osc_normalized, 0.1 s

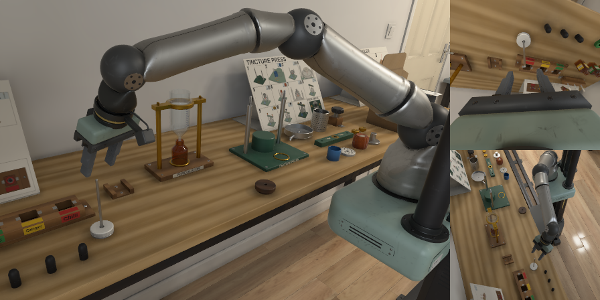R 385 651 1024, 38 14 -91, -34 94 0, 49. Camera -243 859 1353, 69 -59 -42, -63 -77 6

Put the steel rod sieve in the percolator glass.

[0.003, 0.001, 0.001, -0.001, 0.006, 0.001, 0.14]
